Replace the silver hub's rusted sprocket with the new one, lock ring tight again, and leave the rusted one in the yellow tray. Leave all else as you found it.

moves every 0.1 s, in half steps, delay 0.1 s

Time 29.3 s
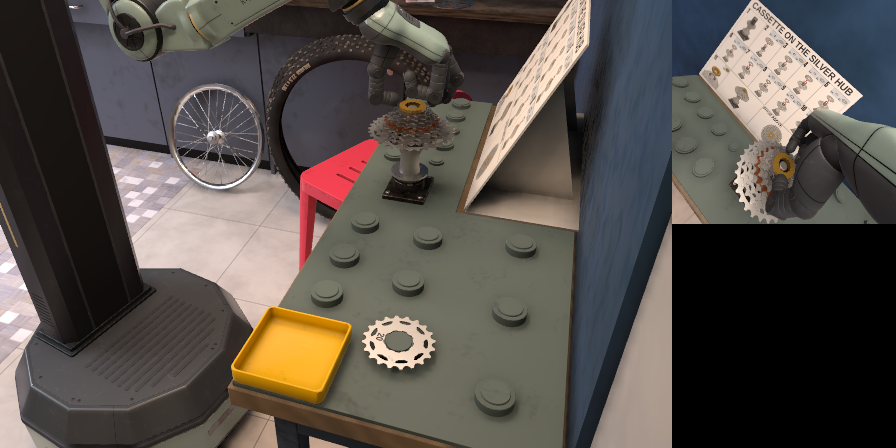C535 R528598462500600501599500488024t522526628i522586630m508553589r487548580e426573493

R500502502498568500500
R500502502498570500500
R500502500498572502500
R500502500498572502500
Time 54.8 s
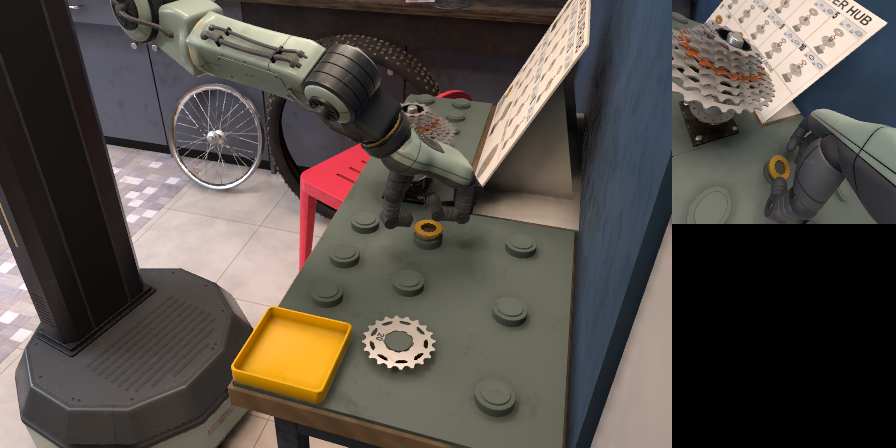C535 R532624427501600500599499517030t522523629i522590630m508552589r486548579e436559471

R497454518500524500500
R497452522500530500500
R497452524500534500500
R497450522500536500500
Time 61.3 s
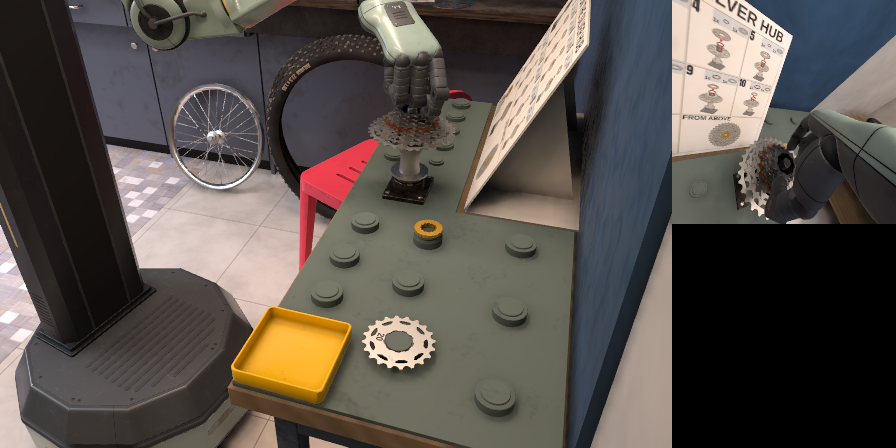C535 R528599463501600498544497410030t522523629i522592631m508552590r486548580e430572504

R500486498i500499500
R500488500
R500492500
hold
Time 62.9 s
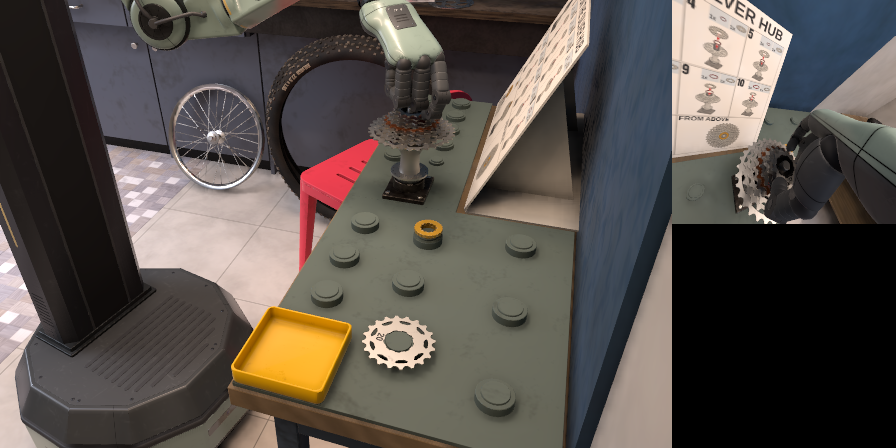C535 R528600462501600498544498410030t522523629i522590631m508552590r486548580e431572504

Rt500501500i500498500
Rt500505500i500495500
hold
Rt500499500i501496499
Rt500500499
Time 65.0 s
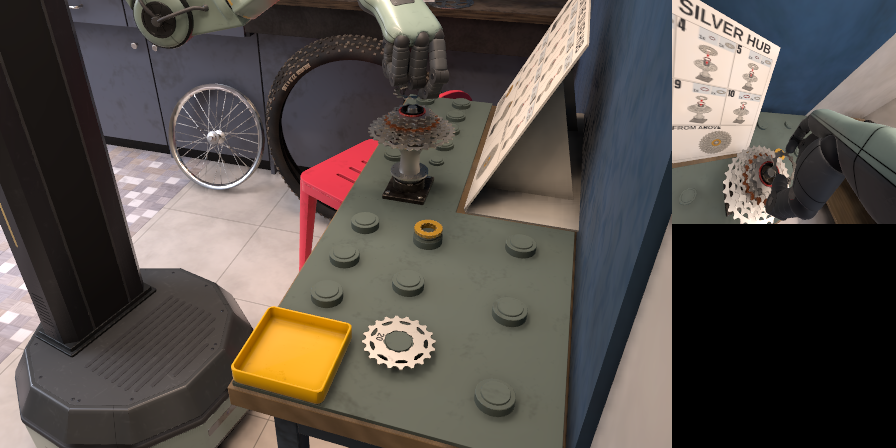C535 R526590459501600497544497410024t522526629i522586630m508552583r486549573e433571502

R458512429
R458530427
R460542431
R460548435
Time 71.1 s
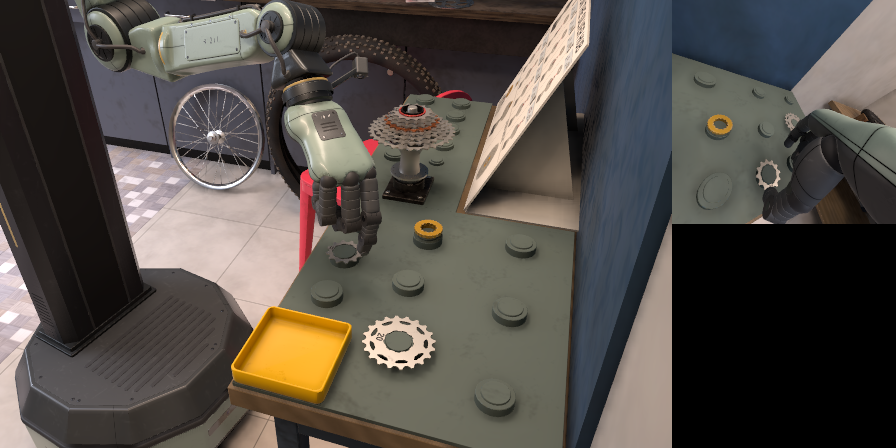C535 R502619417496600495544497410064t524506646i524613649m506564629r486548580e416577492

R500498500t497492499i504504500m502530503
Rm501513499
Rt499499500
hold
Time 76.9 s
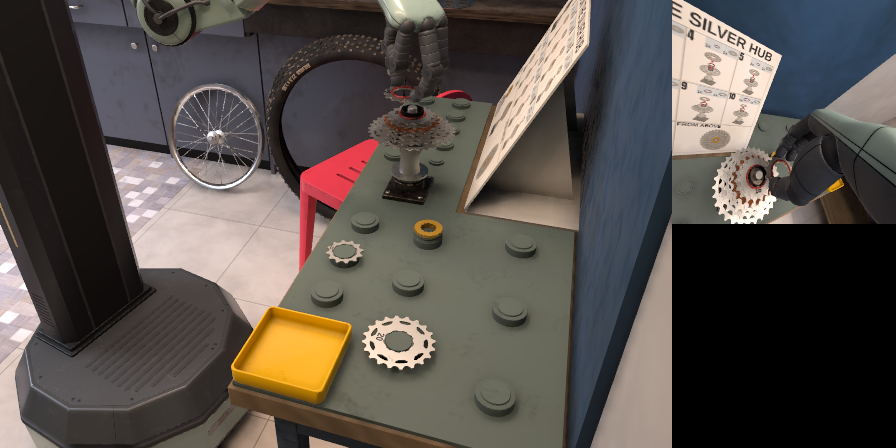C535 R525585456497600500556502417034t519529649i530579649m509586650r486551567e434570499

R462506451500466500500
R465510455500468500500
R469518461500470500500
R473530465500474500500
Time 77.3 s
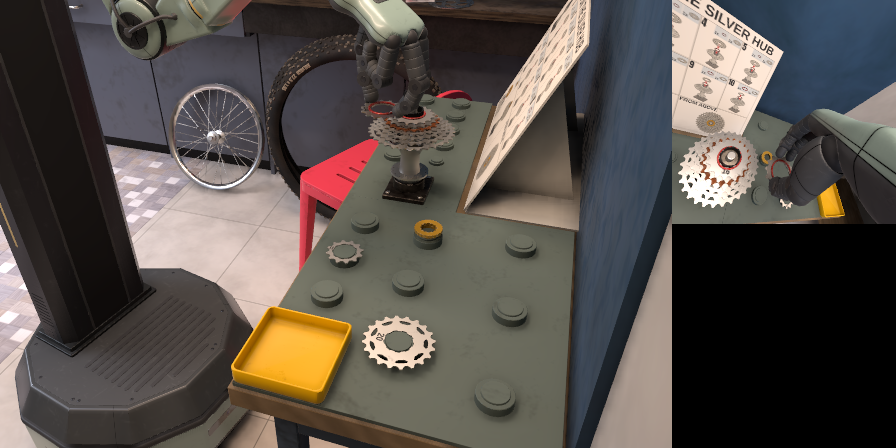C535 R516586445497600499575502434034t519529649i530579649m509586650r486551567e426573493

R477552471500486500500
R483572477500496500500
R490580490
R498574498
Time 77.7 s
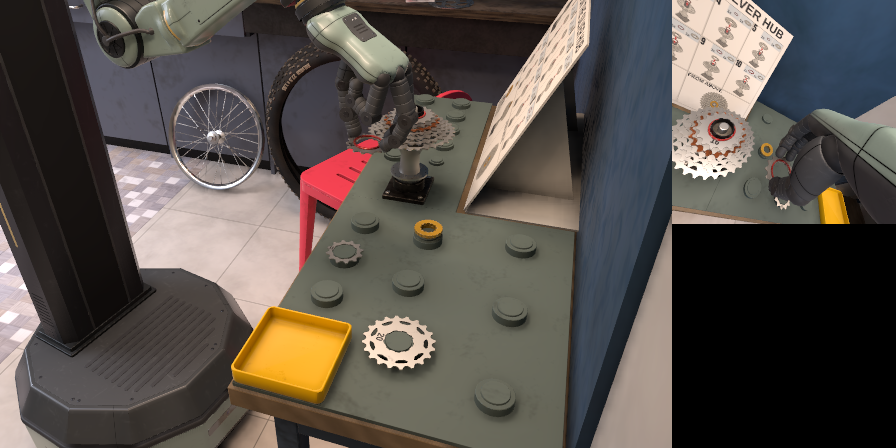C535 R511600438496600499583502444034t519529649i530579649m509586650r486551567e417576493

R500558500
R500538500
R500518500
hold
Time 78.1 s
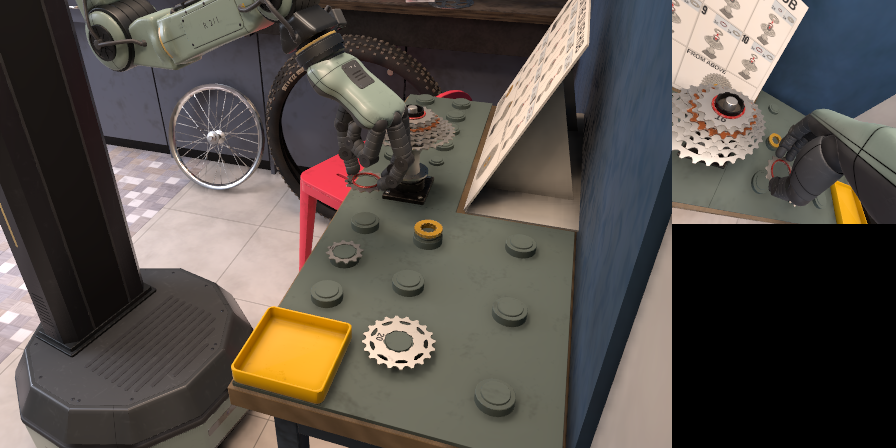C535 R511610438496600499583502444034t519529649i530579649m509586650r486551567e415577494

R500500502
hold
hold
hold
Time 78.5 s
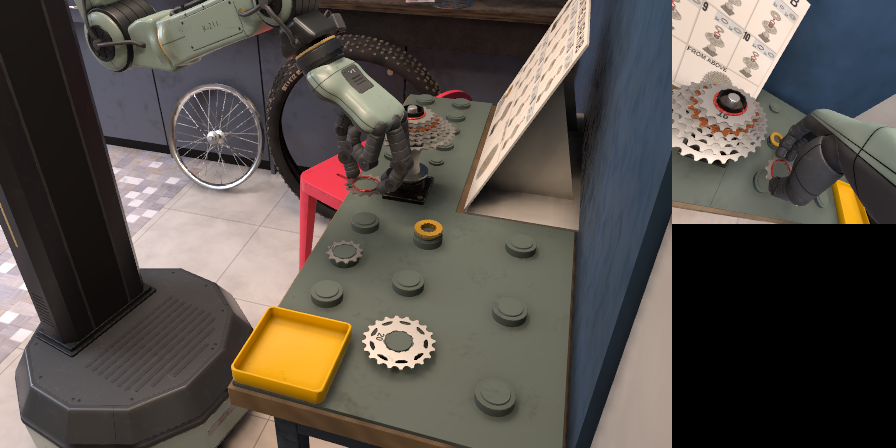C535 R511611438497600499583502444034t519529649i530579649m509586650r486551567e415578494

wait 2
R500512500
R498528500500498498500
R498544500
R498552502498500496500
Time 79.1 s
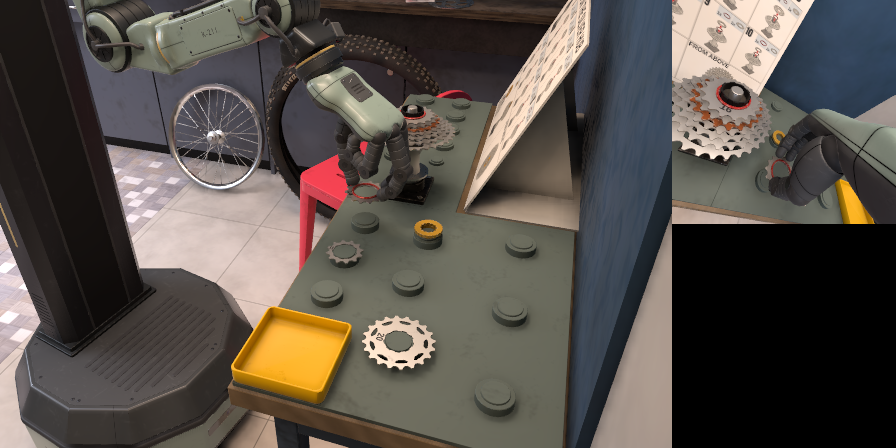C535 R511615438497600499583501445034t519529649i530579649m509586650r486551567e414578495

R498546502
R498534500
R500518500
hold
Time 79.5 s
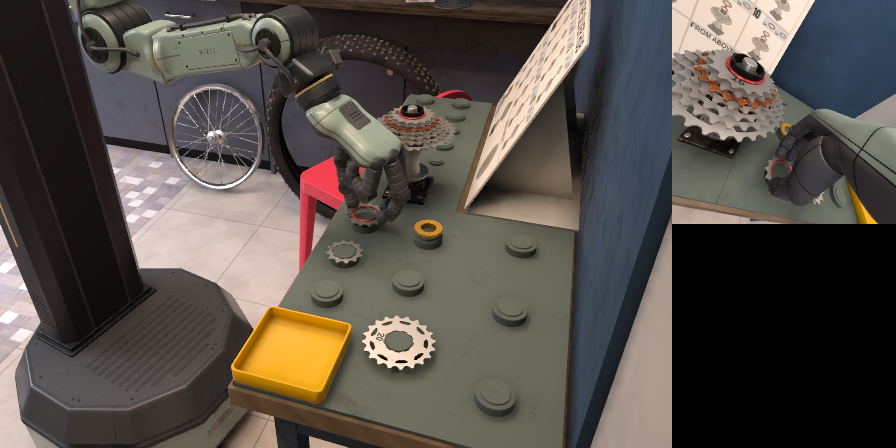C535 R511625438499600498583500445034t519529649i530579649m509586650r486551567e411579496

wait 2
R500500500
R500502500
R500506500
R498508500
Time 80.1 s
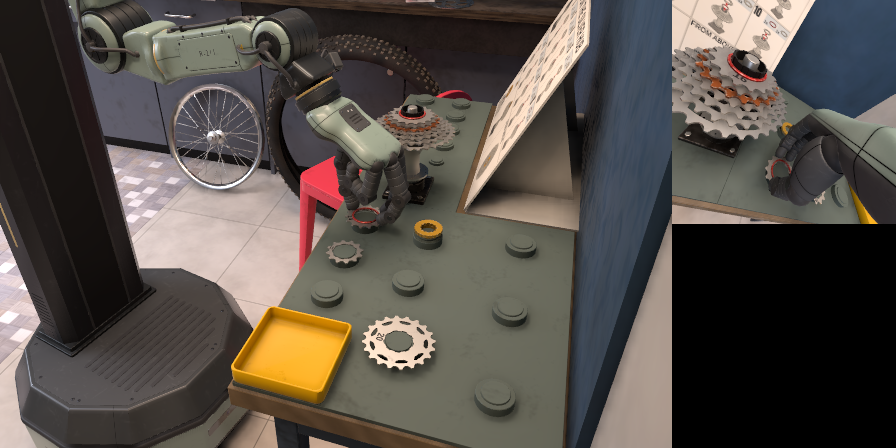C535 R511625438499600498583500445034t519529649i530579649m509586650r486551567e411579497

hold
R500502500
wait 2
Rr500501500
Rt501508498i500500499m499495498r500499503
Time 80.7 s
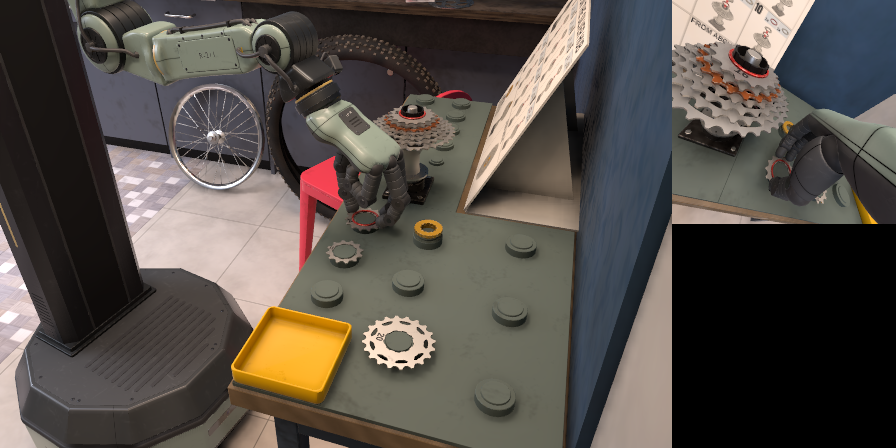C535 R511626438499600498583500445034t519529649i530579649m509586650r486551567e411579497

Rt500498499i500508500m500502499r500499506
Rt500491500i500513501m500507500r500497511
Rt500489500i500512501m500507500r500498510
Rt500489500r500499506
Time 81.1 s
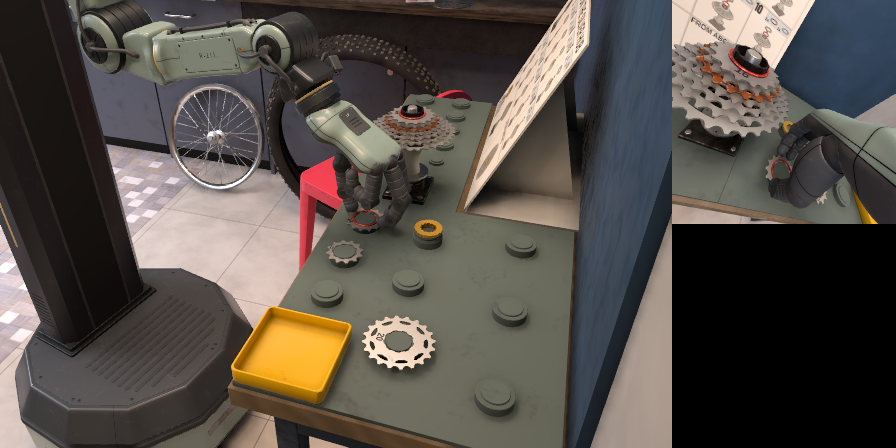C535 R511626438499600498583500445045t519525648i530589650m508590650r486549576e411579497

Rt500495500
Rt500499500
R500498500
R500484500
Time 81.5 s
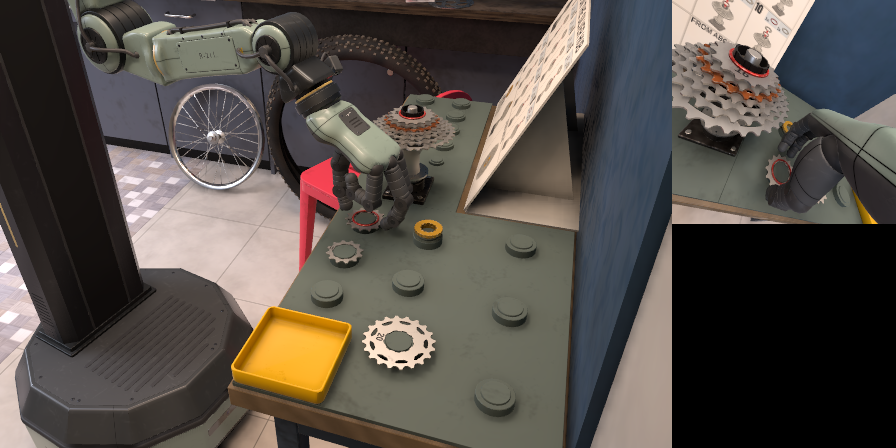C535 R511626438499600498583500445056t519518648i530593650m508594650r486548579e411579497

R500466500
R500442500
R500422500
R500408500
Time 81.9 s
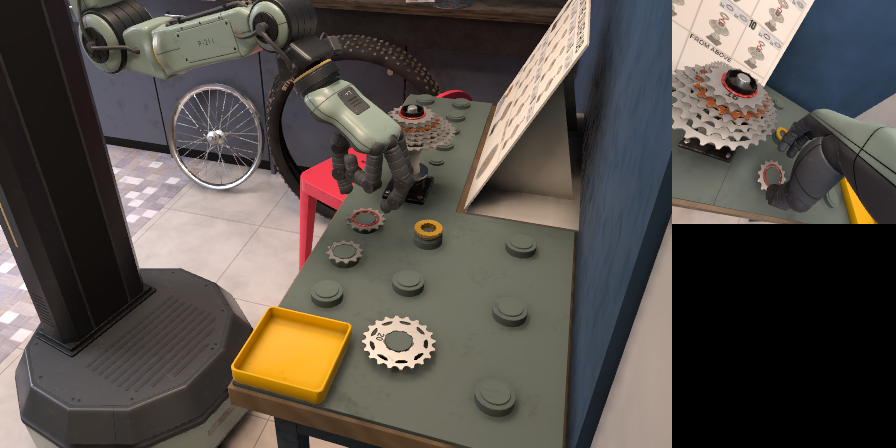C535 R510614438499600498583499445055t519519648i530593650m508594650r486549579e412579496

R502400500
R508400506502500502500
R513406516502502502500
R521428527502514502500
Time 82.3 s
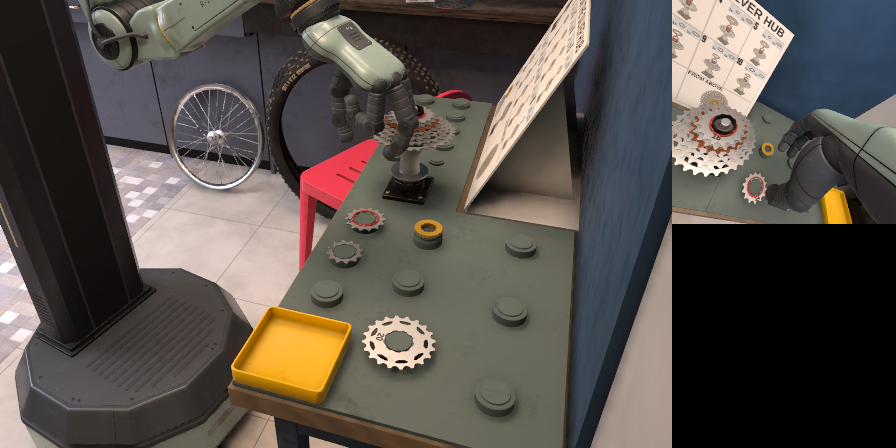C535 R511595439499600498583500444055t519519648i530593650m508594650r486549579e417577493

R529454535500526502500
R537474545500530502500
R540486551500532502500
R542492553500534500500
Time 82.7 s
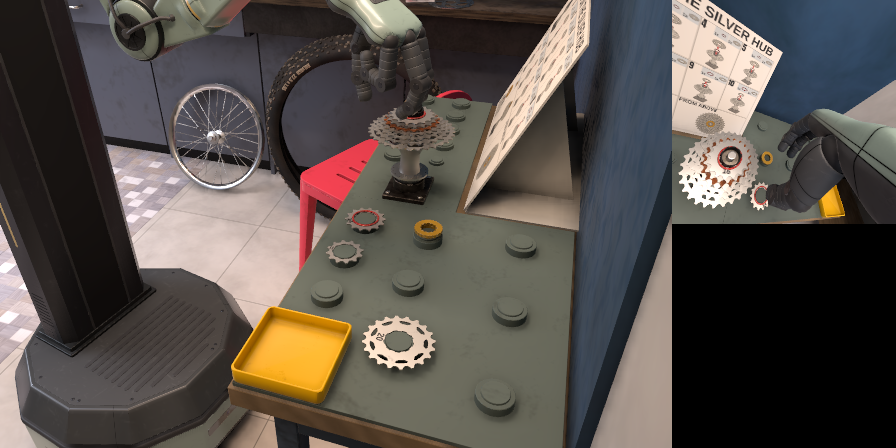C535 R518586448498600499571500429055t519519648i530593650m508594650r486549579e426573494

R542498553500534500500
R540502549502534502500
R535506543502532502500
R523522531500520500500
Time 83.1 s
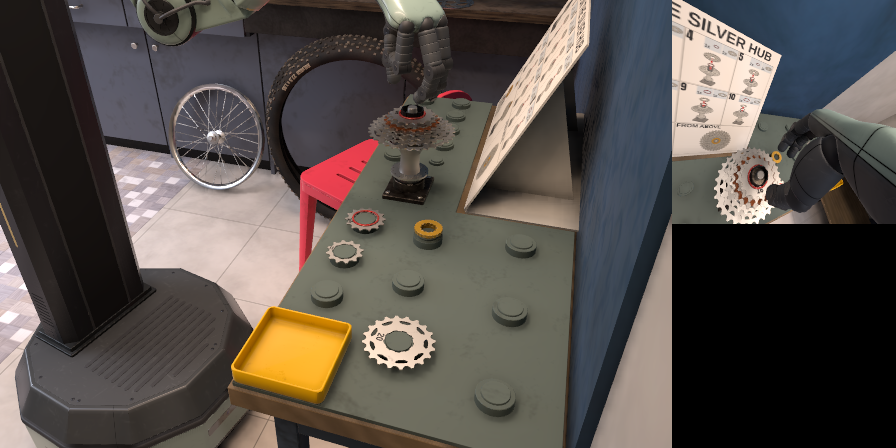C535 R527586459497600500549501413055t519519648i530593650m508594650r486549579e435569500

R513536516
R506538506
R500532502
R498528500
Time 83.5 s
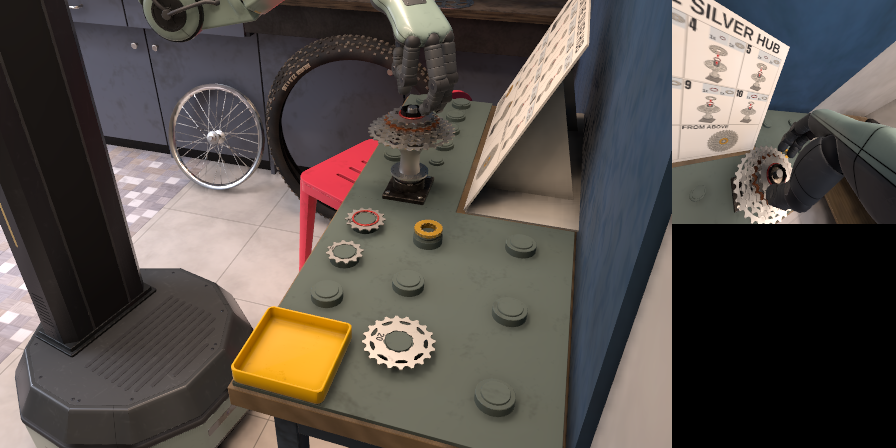C535 R530593463497600500544501410055t519519648i530593650m508594650r486549579e437569503

R500520500
R500512500
hold
hold
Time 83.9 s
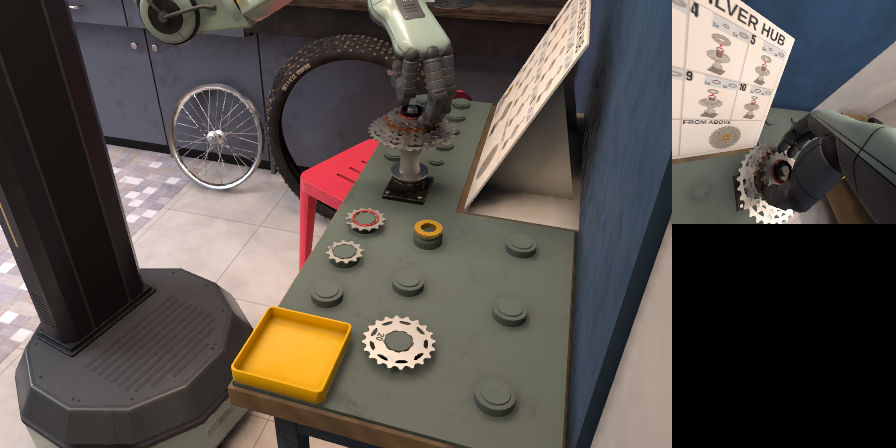C535 R530597463497600500544501410055t519519648i530593650m508594650r486549579e435570503

Ri500498500
R500500500i500495500
Ri500492500
Ri500495500
Rt500502500i500501500m500499500
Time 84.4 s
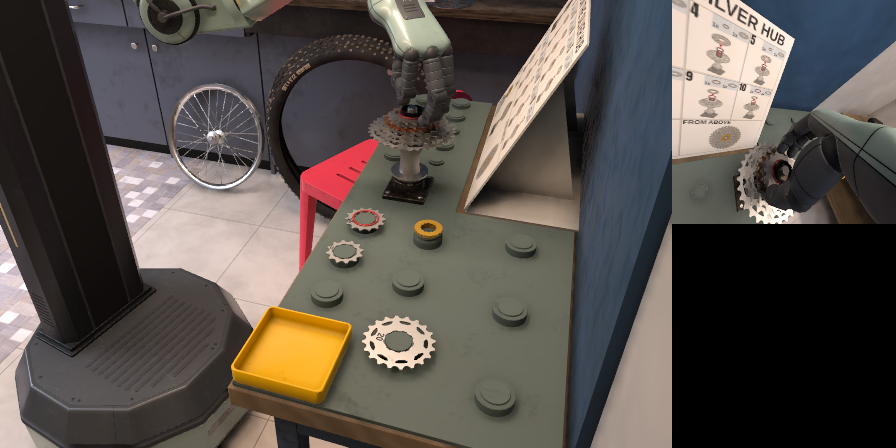C535 R530597463497600500544501410053t519518648i531588650m508594650r486549579e435570503

Rt501508499i500499499m500496499r500500499
Rr500500497
Ri500497500r500500496
Ri500497500m500497500
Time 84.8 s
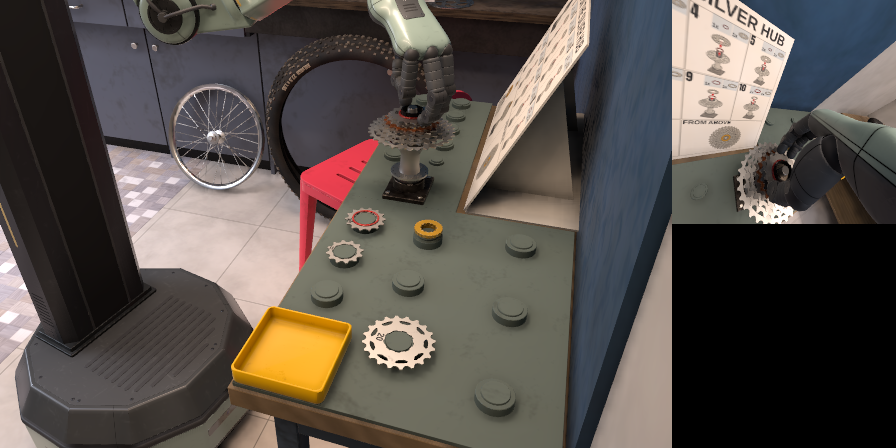C535 R530596463497600500544501410046t520524648i531587649m508591649r486549577e435570503

Rt500503500i500497500m500497500r500501497
Rt500504500m500497500
Rt500505500i500497500m500497500r500501497
Rt500506499m500497499
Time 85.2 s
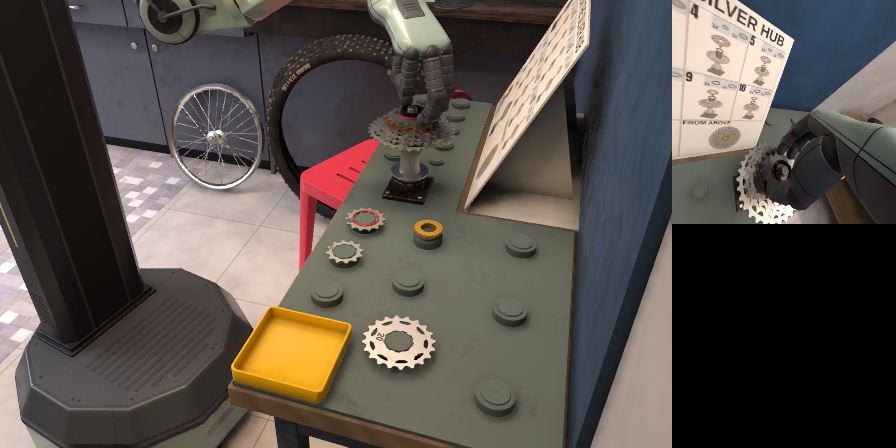C535 R530596463497600500544501410043t520525648i531585650m508590649r486550574e435570503

Rt500507499m500496499r500501497
Rt500508499i499498499
Rt500509499i499497499m500495499r500501498
Rt501510498r500500498
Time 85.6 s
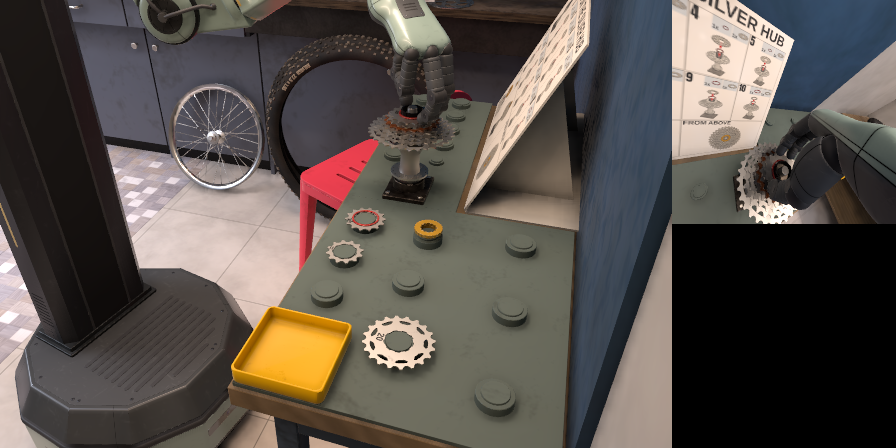C535 R530596463497600500544501410042t520526648i531583649m508590649r486551571e435570503

Rt501511498i500496499m500494498r500501498
Rr500501498
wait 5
R500494500
R500486500
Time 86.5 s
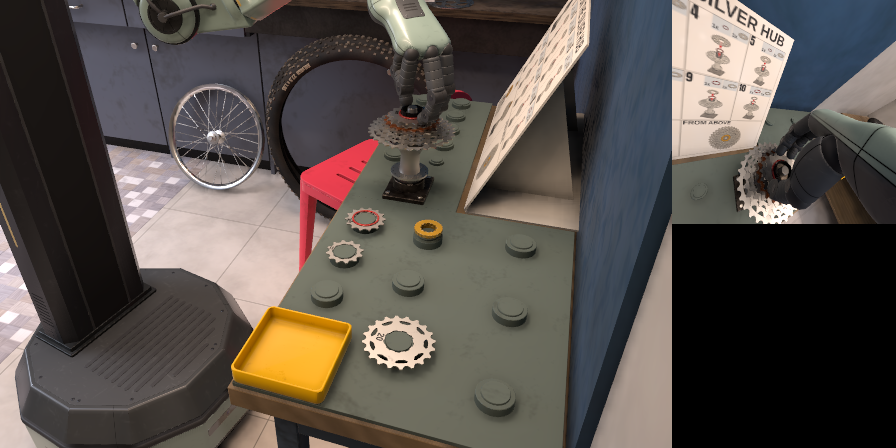C535 R530596463497600500544501410042t519526648i531583649m508590649r486552568e435570503

R500478500
R498472498
R498462496
R496456490500498500500
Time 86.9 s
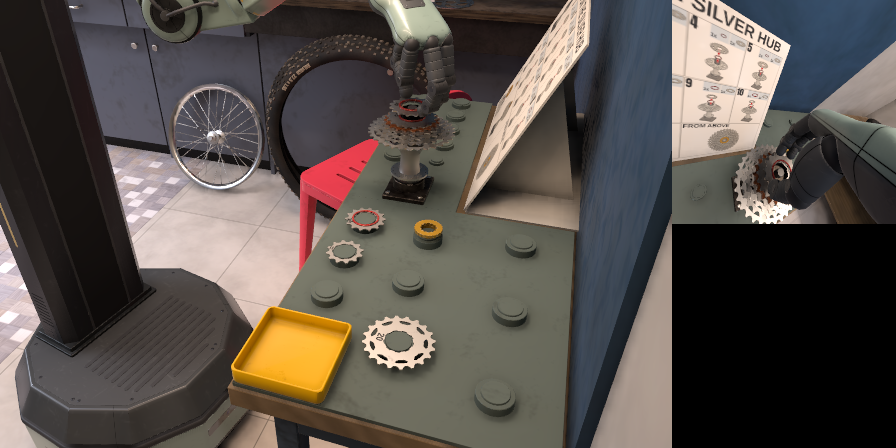C535 R530592463497600500544501410042t520526648i531583649m508590649r486552568e436569503

R487468472500490500500
R475486453500482500500
R464496435500476500500
R458498423500472500500
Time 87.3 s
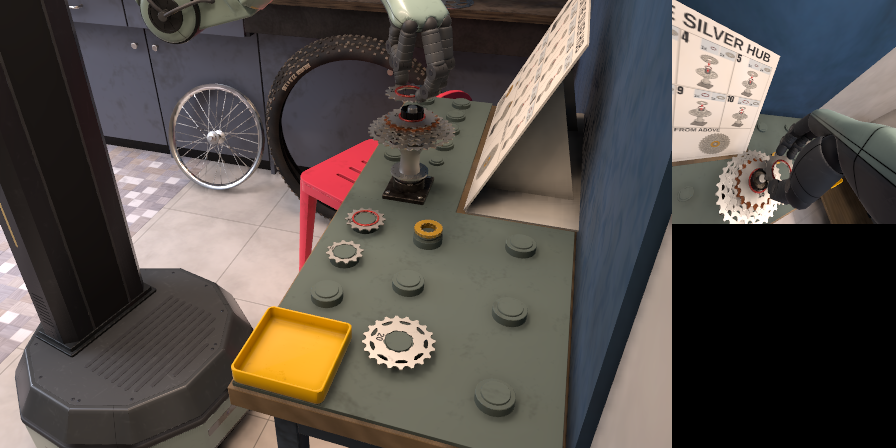C535 R526585455497600499553501415042t520526648i531583649m508590649r486552568e434570498

R457500417500472500500
R457500415500470500500
R457498415500470500500
R455500417500472500500
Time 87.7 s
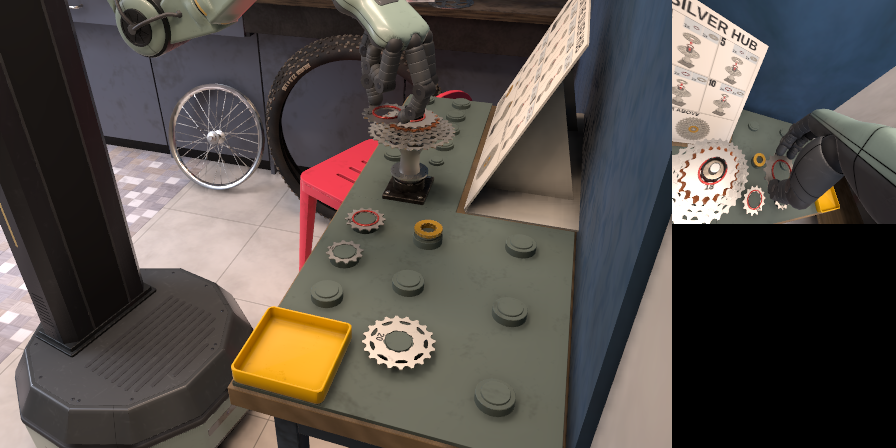C535 R517585438497600499569501428042t520526648i531583649m508590649r486552568e429571491

R455500417500472500500
R457500417500470500500
R459500417500470500500
R459504419500470500500
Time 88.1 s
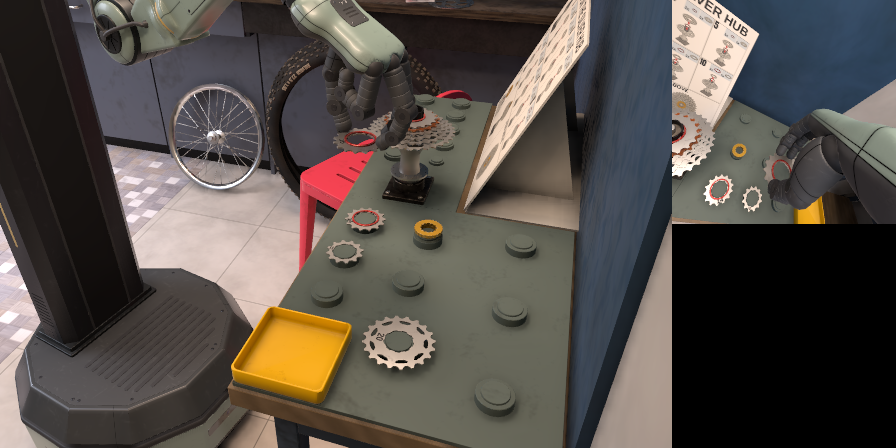C535 R508585420497600499584502446042t520526648i531583649m508590649r486552568e424570480

R462512431500470498500
R470524443500474498500
R477550457498486500500
R483570467498496500500
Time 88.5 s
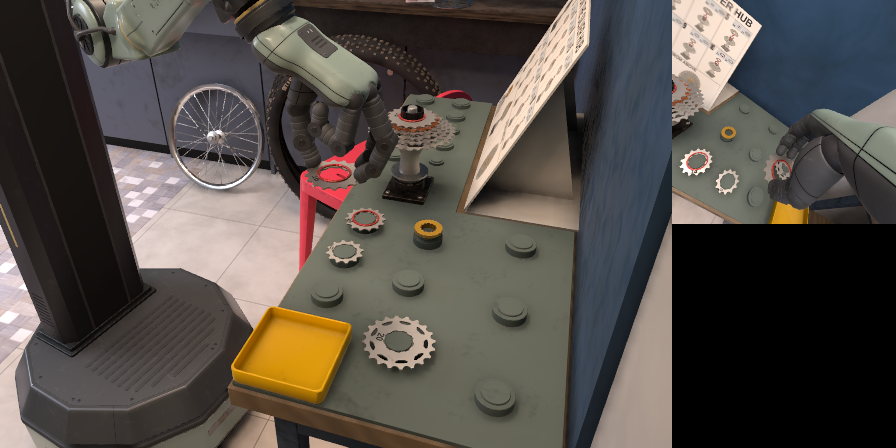C535 R499588404498600499594501466042t520526648i531583649m508590649r486552568e420567470

R489582484
R496580494
R500566500
R500544502
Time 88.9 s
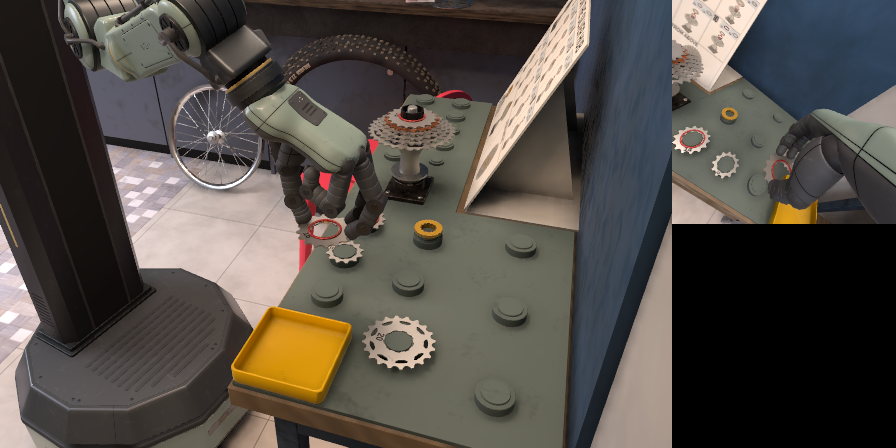C535 R497607399498600499595501468042t519526648i531583649m508590649r486552568e416569471

R500522502
R500506502500500500500
R500500502
hold
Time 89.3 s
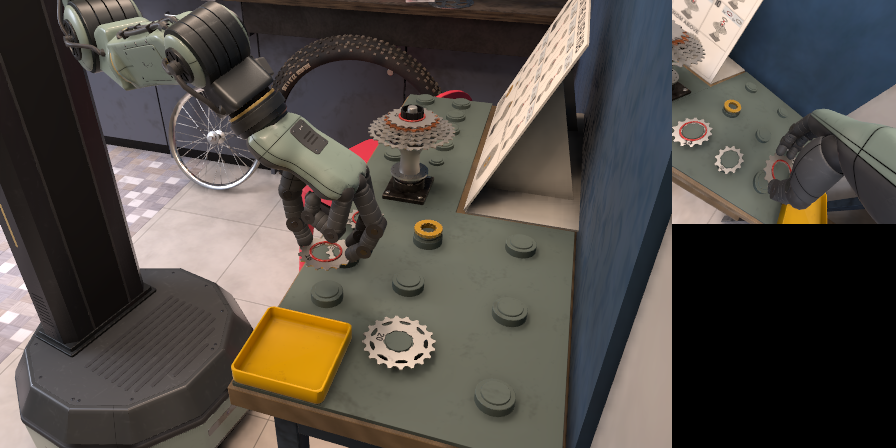C535 R497611399498600498595501468042t519526648i531583649m508590649r486552568e416570472

hold
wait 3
R500514500
R498530500
R498544500502500498500
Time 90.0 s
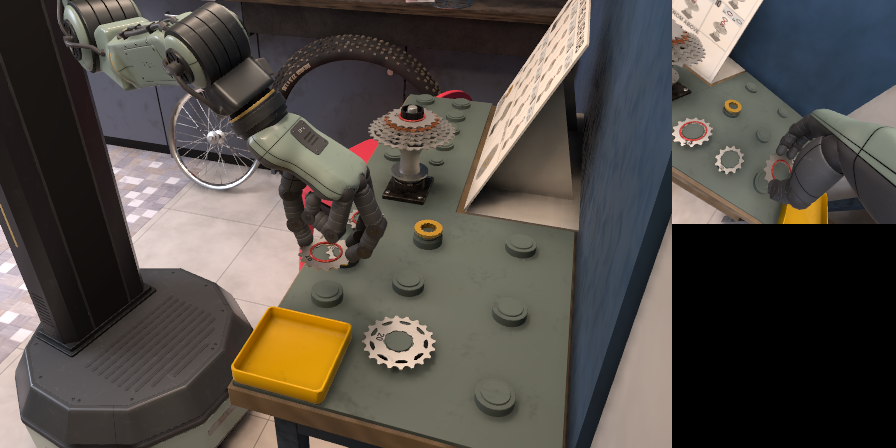C535 R497612399498600498595501468042t519526648i531583649m508590649r486552568e416570472

R498550500
R498546502
R500534502
R500516500
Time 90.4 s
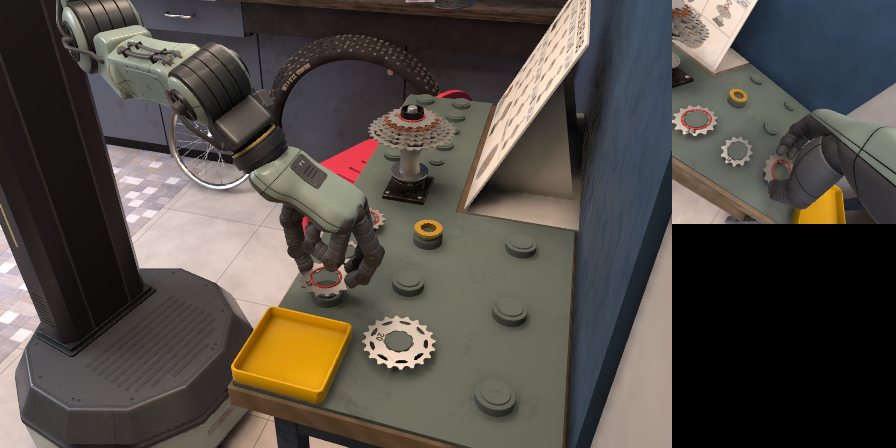C535 R497623399499600500595501468042t519526648i531583649m508590649r486552568e415571473

R500504500
hold
hold
R500500500
R500502500
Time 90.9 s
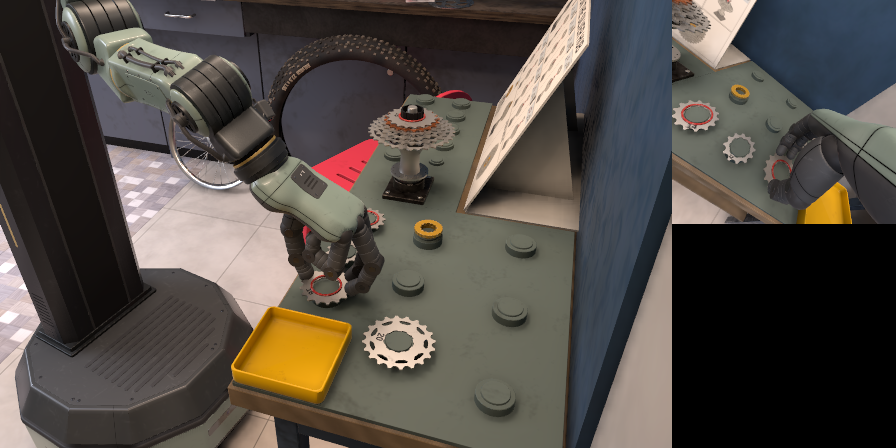C535 R497625399499600499595501468042t519526648i531583649m508590649r486552568e415571473

R500506500
R500506500
R500504500
hold
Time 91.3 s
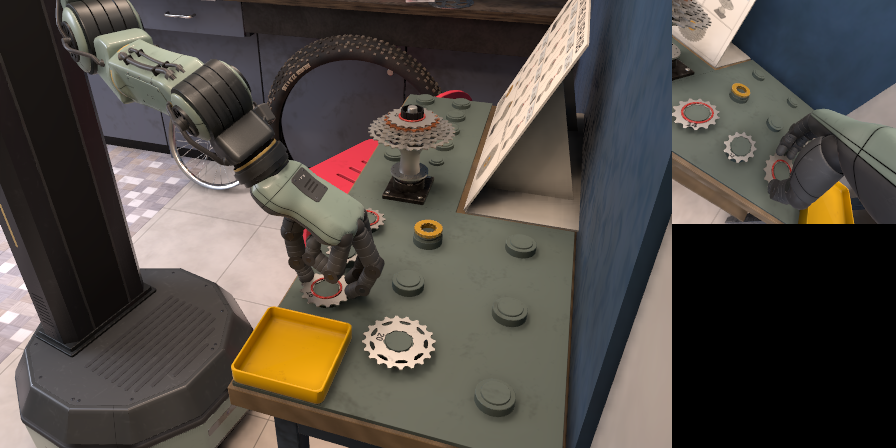C535 R497626399499600499595501468042t519526648i531583649m508590649r486552568e415571473

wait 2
Rt501506499i499501500m500497499r500499502
Rt500497500i500508501m500503500r500499506
Rt500490501i500513501m500506501r500497511
Rt500488501i500513501m500507501r500497508
Rt500489501i500507500r500499506
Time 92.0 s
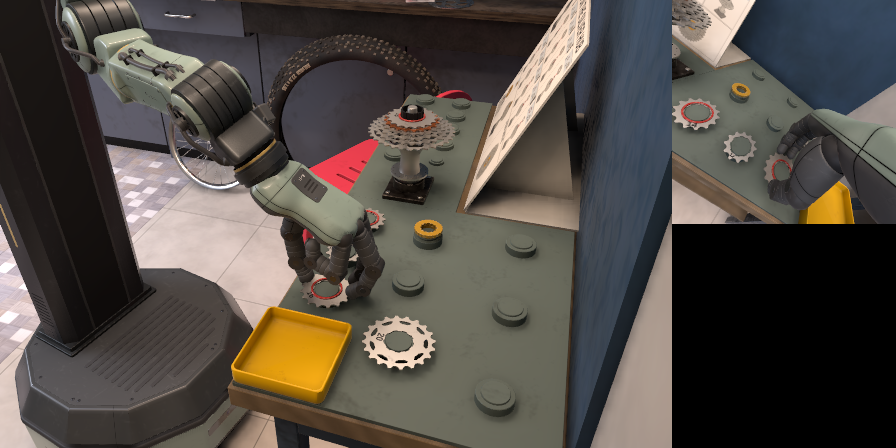C535 R497626399499600499595501468049t520523648i531590650m508593649r486550574e415571473

Rt500496500m500502500r500500502
hold
R500496500t500501500
R500484500
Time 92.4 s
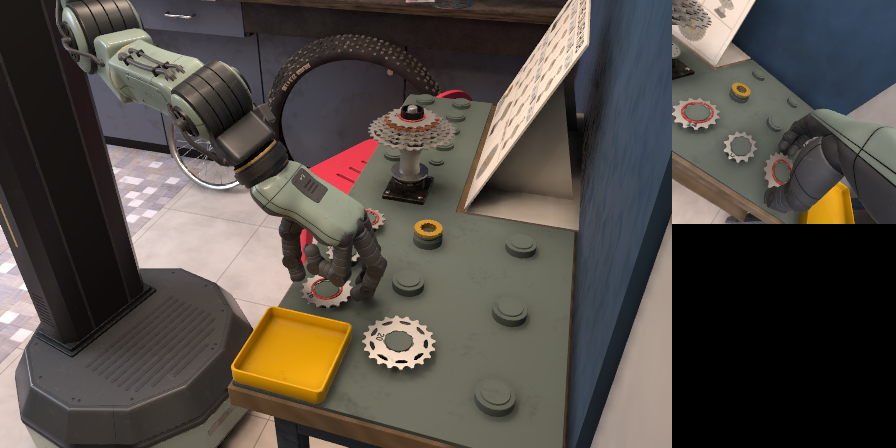C535 R497626399499600499595501468064t519514649i531597650m508598650r486549580e415571473

R500466500t500501500
R500442500
R500422500
R500406500
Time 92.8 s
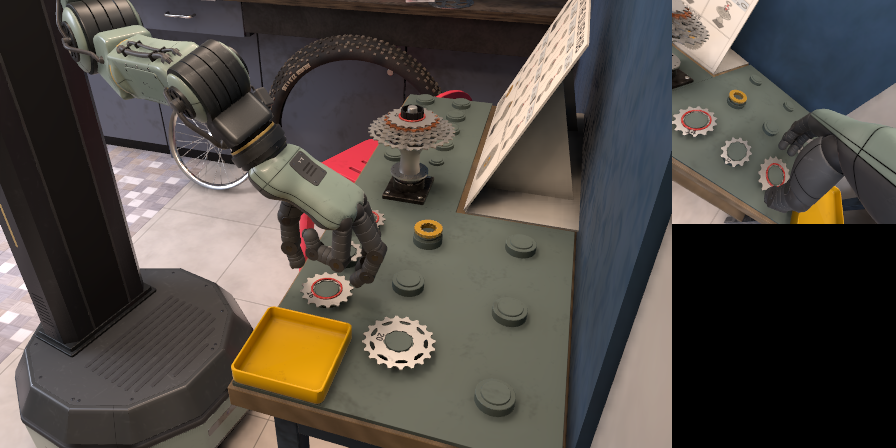C535 R497619399499600499595500468063t519515649i531597650m508598650r486549580e415571473

R502398502
R506400510
R511408520502502502500
R519430535502510502500
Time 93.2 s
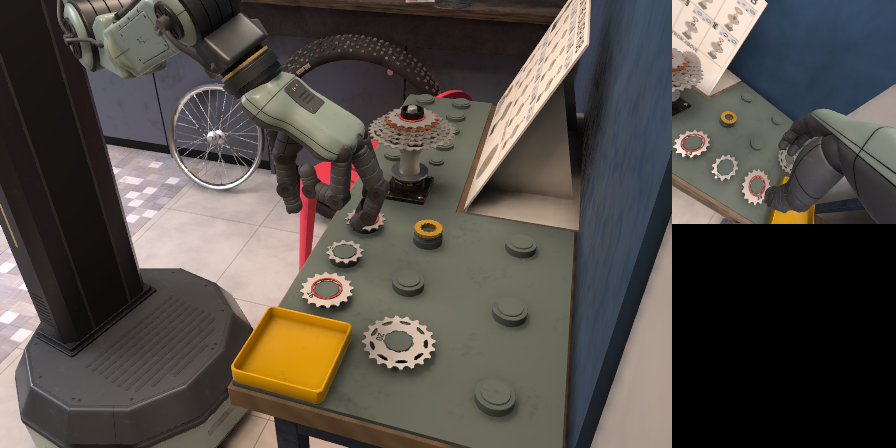C535 R497597400499600499595500468063t519515649i531597650m508598650r486549580e417568470

R528454551502520500500
R538476569500528500500
R543490583500532502500
R547498590500532502500
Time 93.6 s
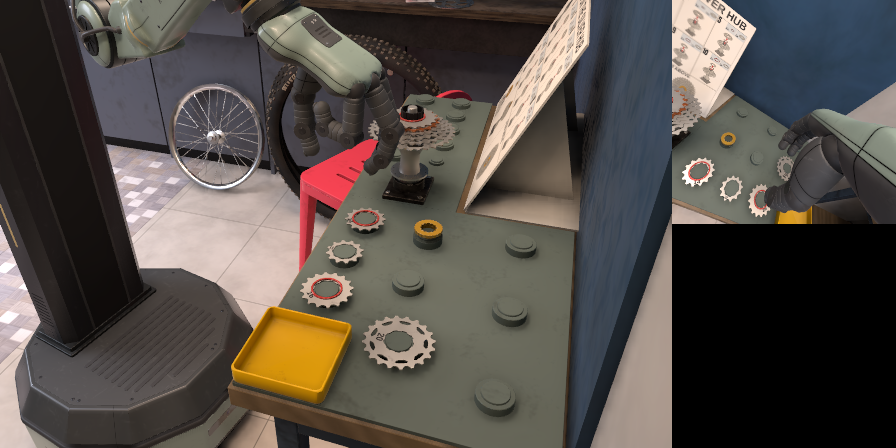C535 R503586411499600499589500454063t519515649i531597650m508598650r486549580e421569475

R549500592500532500500
R549500592500532500500
R549500594500532502500
R549500594500532502500
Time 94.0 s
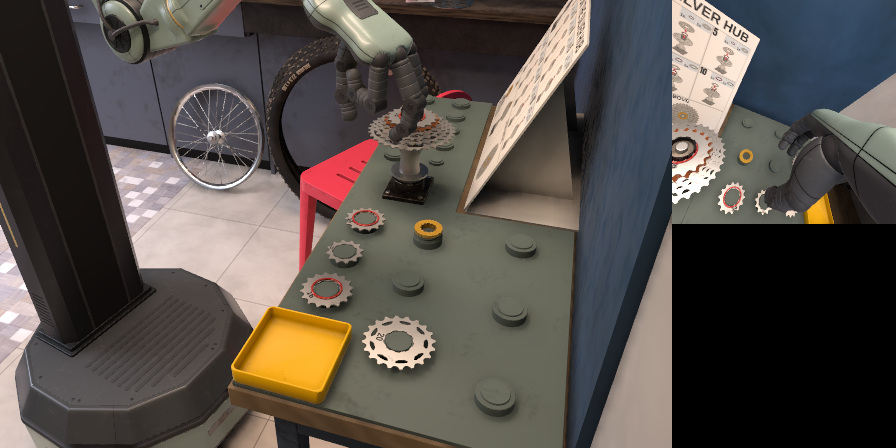C535 R514585431499600499574500433063t519515649i531597650m508598650r486549580e426572487

R549500592500532500500
R547500588500530500500
R543500581500528502500
R534508563500522502500
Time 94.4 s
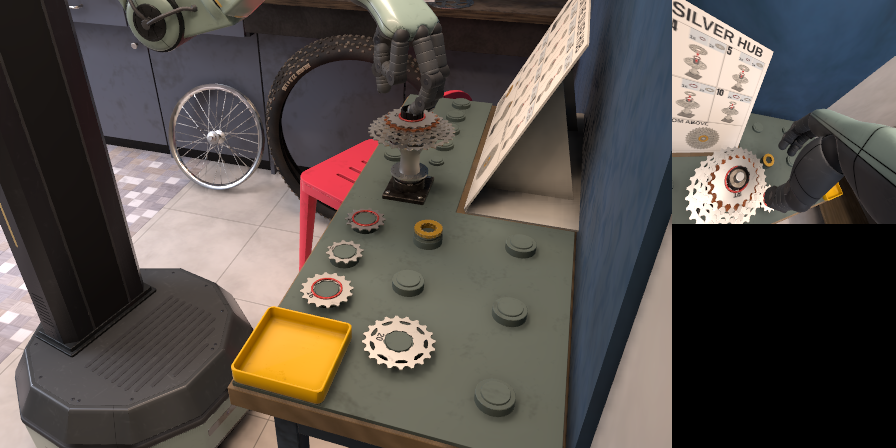C535 R524585452498600499555500417063t519515649i531597650m508598650r486549580e433570497

R525516545500516500500
R511530522500508500500
R504542508
R500538500
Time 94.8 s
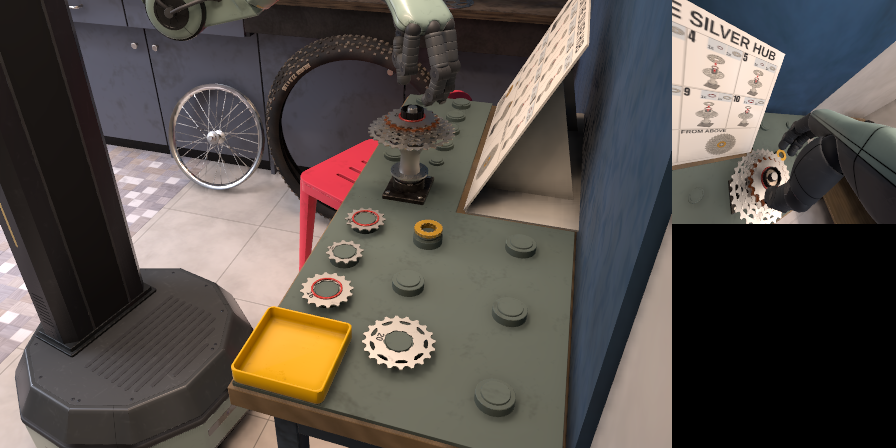C535 R530589463497600499544500410063t519515649i531597650m508598650r486549580e438568503

R500528500
R500522500
R500520500
hold
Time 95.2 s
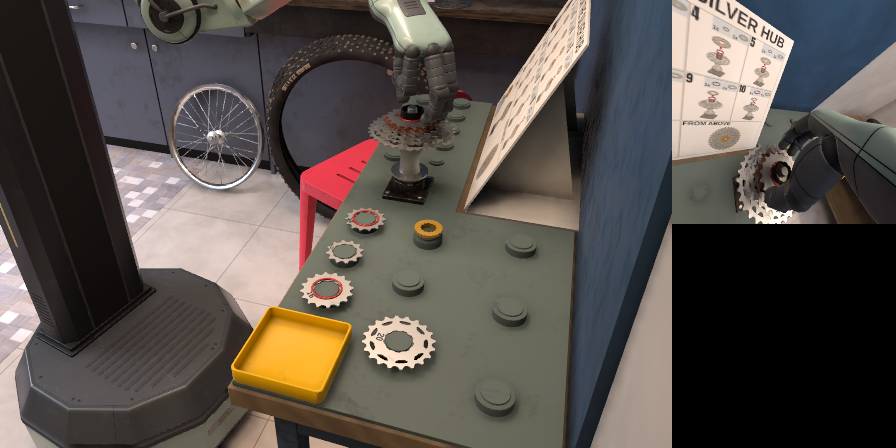C535 R530596463497600499544501410063t519515649i531597650m508598650r486549580e435570503

R498502500
hold
R500502500
Rt500499500i500498500m500498500
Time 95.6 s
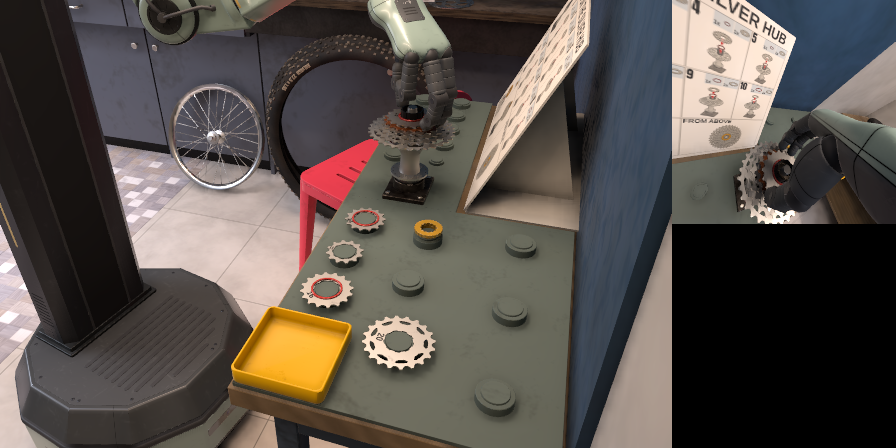C535 R530598463497600499544501410063t519515649i531597650m508598650r486549580e435570503

Ri500495500m500499500
Ri500491500
Ri500495500
Ri500499500
Rt500506499i500499499m500497499r500500499
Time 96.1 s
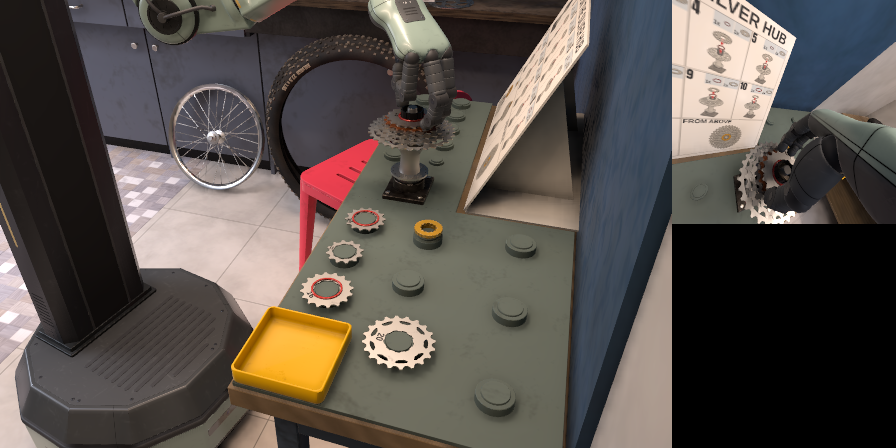C535 R530598463497600499544501410061t519514649i531592650m508597650r486549580e435570503

Rt500508499i500498499m500496499r500500497
Ri500497500r500500496
Rt500506500i499496500m500496500
Rm500496500r500501497
Rt501505500i500495500m500495500
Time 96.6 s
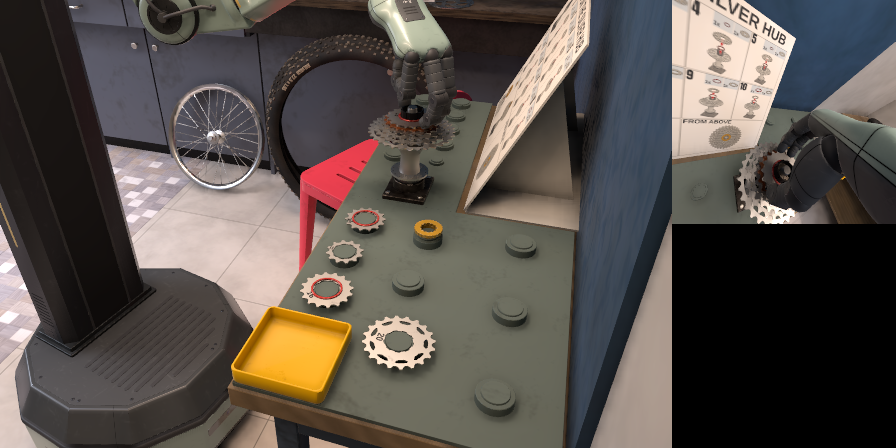C535 R530597463497600499544500410052t519521648i531589650m508594649r486549576e435570503

Rt501506500i500495500m500495500r500501498
Rt501507499r500500498
Rt501508499i500496499m500495499r500500497
Rt501509499m500494499r500501497
